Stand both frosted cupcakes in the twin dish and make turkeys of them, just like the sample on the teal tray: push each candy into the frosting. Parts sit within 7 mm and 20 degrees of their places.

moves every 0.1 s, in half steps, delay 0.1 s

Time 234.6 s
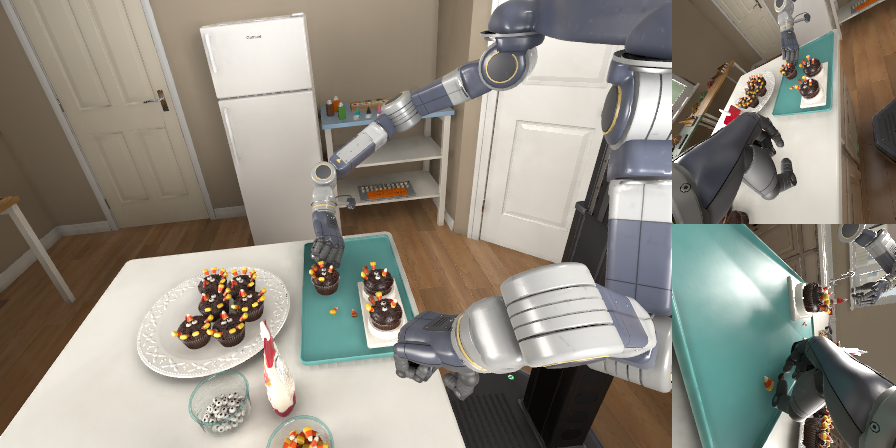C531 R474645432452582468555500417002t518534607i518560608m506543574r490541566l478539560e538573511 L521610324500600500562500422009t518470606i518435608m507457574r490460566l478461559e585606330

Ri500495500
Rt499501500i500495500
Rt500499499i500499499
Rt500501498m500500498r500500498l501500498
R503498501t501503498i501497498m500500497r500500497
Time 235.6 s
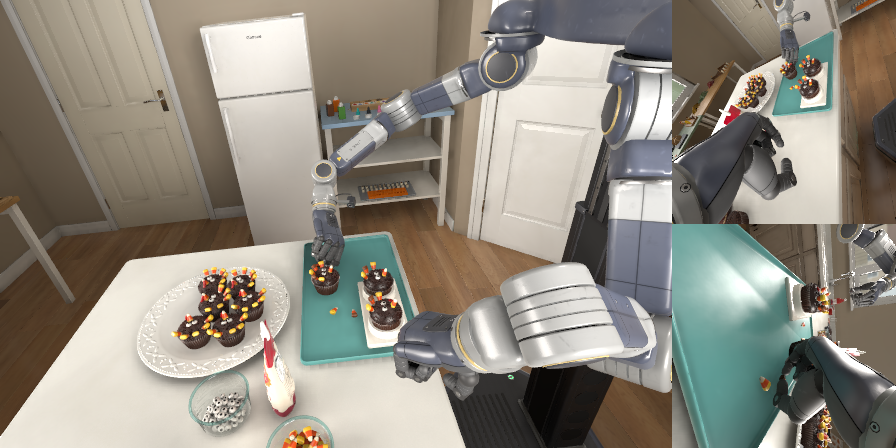C531 R474642432452582469555500417001t518534607i518557608m506543569r490541561l479540556e538572512 L521610324500600500562500422009t518470606i518435608m507457574r490460566l478461559e585606330

hold
hold
Rm500501499r500501499l500500499
Rt501504498e486476498
R502498499e476458497
Re475456495
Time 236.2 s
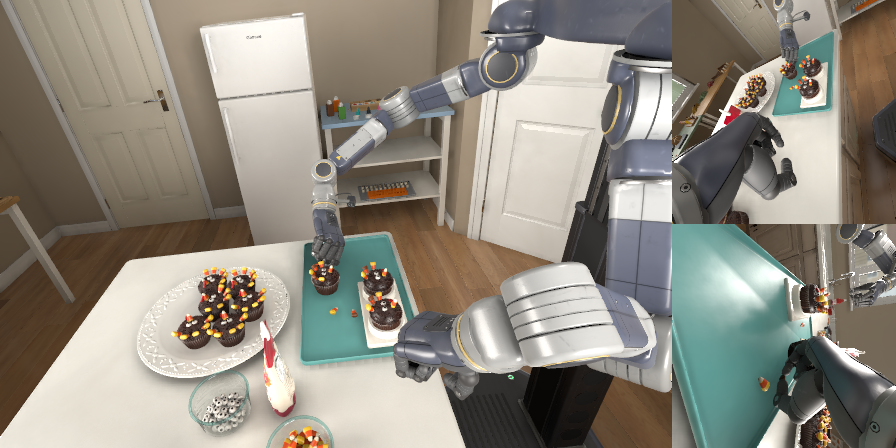C531 R474642432452582468555500417002t518534607i518557608m506544568r490542560l479540555e536567512 L521609324500600500562500422009t518470606i518435608m507457574r490460566l478461559e585606330

Re476460492
Re477460490
R503498501t500503499e478458489
R503486501e482464491
R503468501e492468502
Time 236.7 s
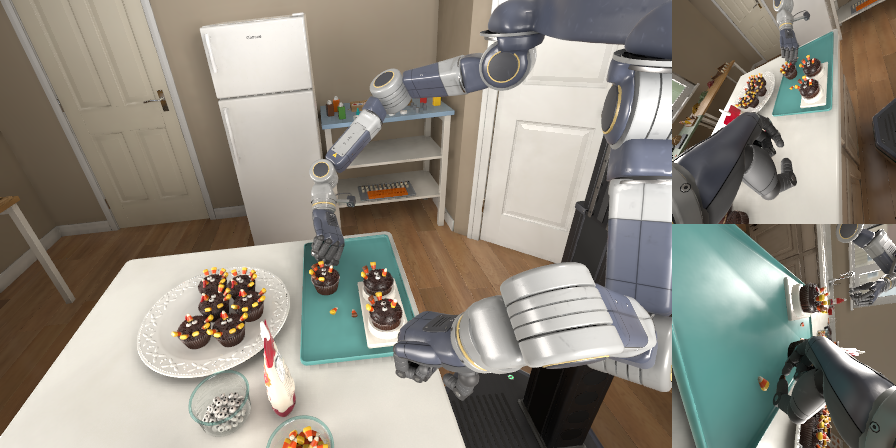C531 R474641432452582469555500417001t518534606i518557608m506544568r490542560l479540555e530556510 L521610324500600500562500422009t518470606i518435608m507457574r490460566l478461559e585606330

R507444496e495458507
R511422487
R517414476500510496500
R524416467499526489500
R523430463499542485500
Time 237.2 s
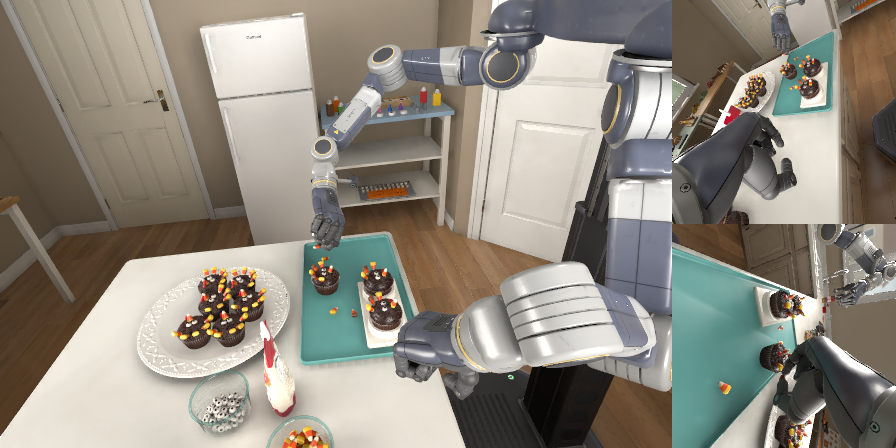C531 R477622427452584473547499412001t518534606i518557608m506544568r490542560l479540555e529538513 L521610324500600500562500422009t518470606i518435608m507457574r490460566l478461559e585606330

R523450466498554479500
R519464467494560476500
R516472471490562476500
R516478474486564478500
R516482474485566481500
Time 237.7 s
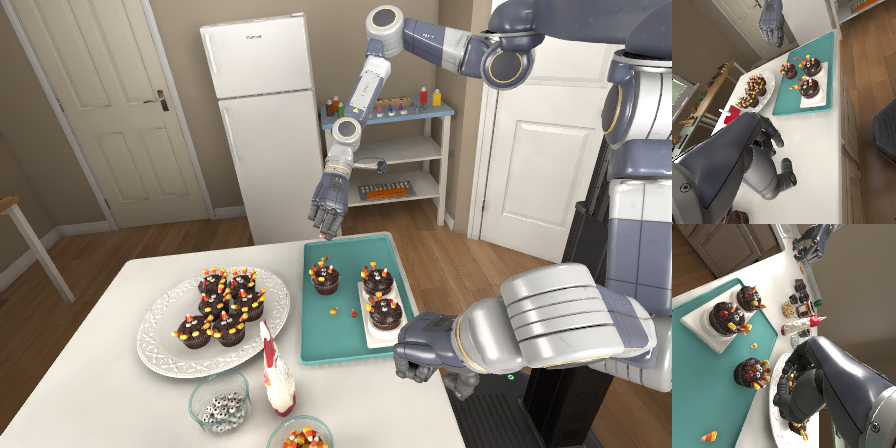C531 R482613419462592491493488401001t518534606i518557608m506544568r490542560l479540555e527518503 L521610324500600500562500422009t518470606i518435608m507457574r490460566l478461559e585606330

R517484476482566482500
R517486476478566484500
R515490476478566489500e485514476
R516492478477568491500i501496498e481548494
R518496479475568495500e476570497
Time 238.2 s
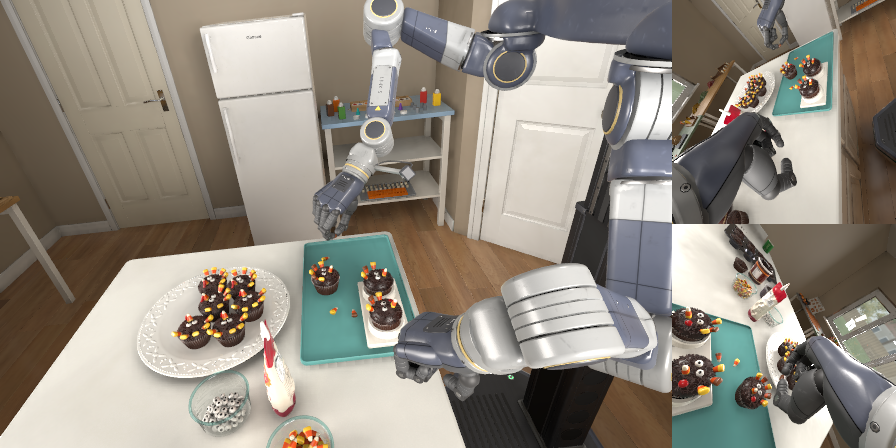C531 R486610412471595494434475429001t518534606i518557608m506544568r490542560l479540555e524518495 L521610324500600500562500422009t518470606i518435608m507457574r490460566l478461559e585606330

R518498482474568498500e473576478
R518500479474570502500e469578453
R520502478475572504500e470582434
R521506475475570509500e476586415 Le498500501
R518510475477570512500e486588399
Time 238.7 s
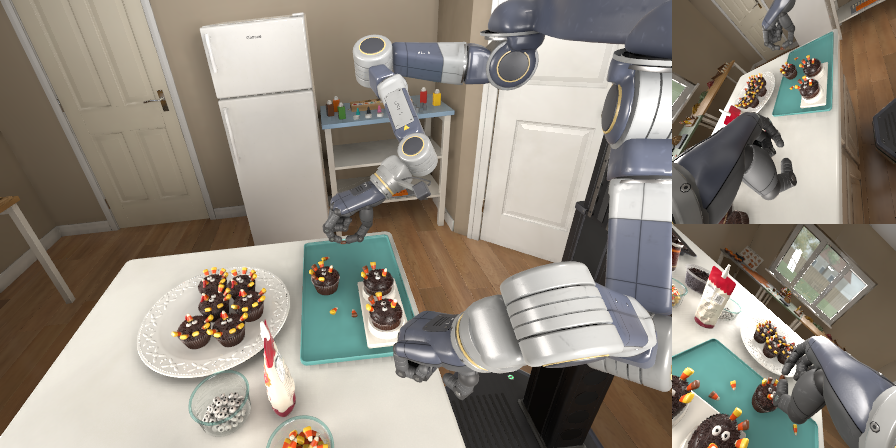C531 R491610406465593491407464491001t518534606i519557608m506544568r490542560l479540555e517539482 L521610324500600500562500422009t518470606i518435608m507457574r490460566l478461559e585606330

R522514473479572516500e497590386
R525522471482570516500e512590381
R530540471487556514500e523580393
R534562473494532510500
R531566486498514505500
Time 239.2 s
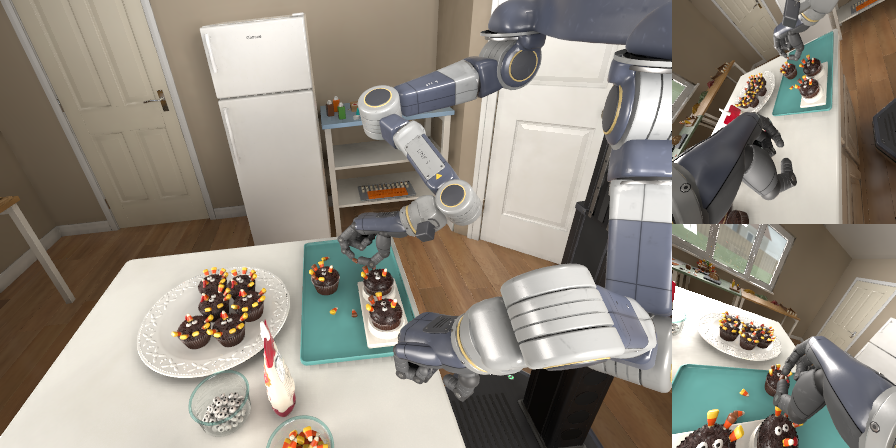C531 R498620398451587499421457544001t518534606i519557608m506544568r490542560l479540555e520561455 L521610324500600500562500422009t518470606i518435608m507457574r490460566l478461559e585606331

R524556503t500502499i500497498
R517538511
R513524511
R507510505
R503502501
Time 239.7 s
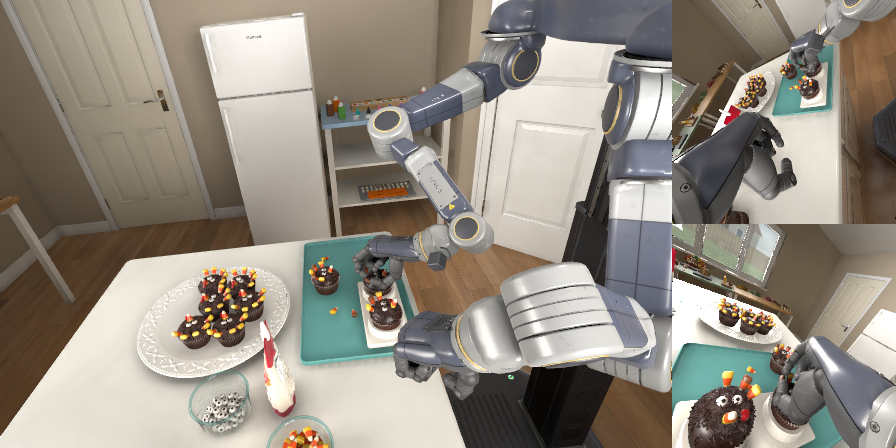C531 R502630399451587500423456545002t518534606i518557608m506544568r490542560l479540555e523569453 L521610324500600500562500422009t518470606i518435608m507457574r490460566l478461559e585606331

R500496500e498492496
hold
hold
hold
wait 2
R502498504
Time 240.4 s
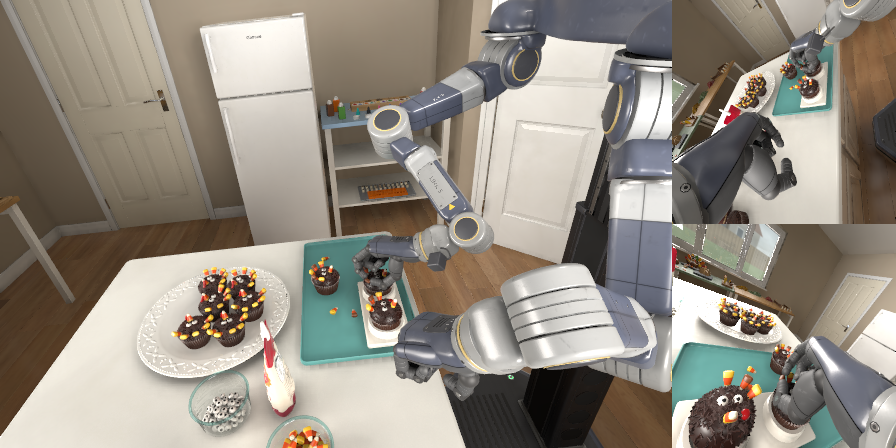C531 R502629399451587500422456545002t518534606i518557608m506544568r490542560l479540555e523568452 L521610324500600500562500422009t518470606i518435608m507457574r490460566l478461559e585606331

hold
hold
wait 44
Rt501503499
Rt500501499i500499499
Rt500499500i500501500
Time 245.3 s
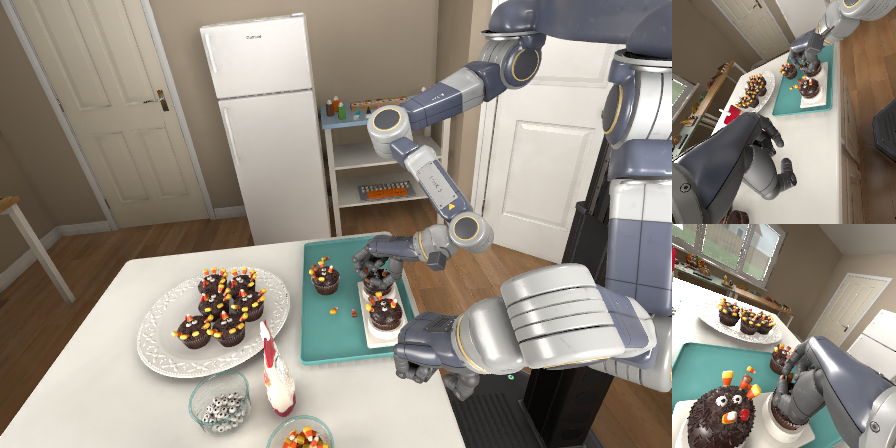C531 R502629399451587500422456545002t518534606i518557608m506544568r490542560l479540555e523567452 L521610324500600500562500422009t518470606i518435608m507457574r490460566l478461559e585606331

Rt500498500i500502500
Rt500496501i500503500
Rt500495501i499507500m500500501r500500501l500500501
Rt500498500m500499504r500499503l500499502
Rm500499505r500498503l500499504
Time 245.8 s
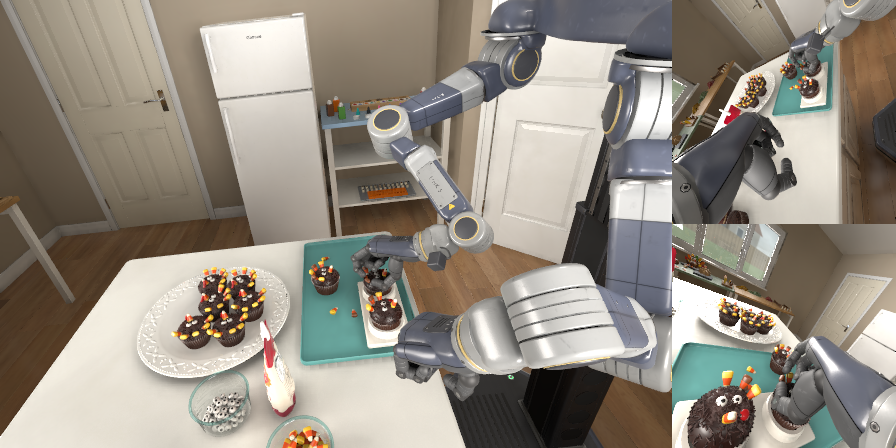C531 R502629399451587500422456545009t518529607i518563608m506544569r490541561l478540555e523567452 L521610324500600500562500422009t518470606i518435608m507457574r490460566l478461559e585606331

Ri500501500m500500505r500499503l501499503
Rl500500502
Rr500500502l500500502
R505490502l500500501
R507474501
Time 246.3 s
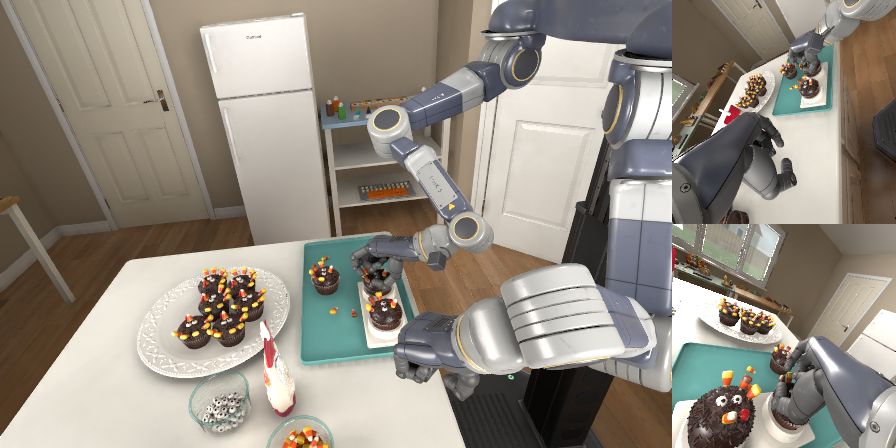C531 R502628399451587500422456545009t518530607i518564608m507544574r490540565l478539559e523567452 L521610324500600500562500422009t518470606i518435608m507457574r490460566l478461559e585606331

R499464512504502491500r500500501
R484464531511502478500
R469472552519504467500e477458551 L502498504
R455484569523508458500e480458560
R449496579524510456500e487468561
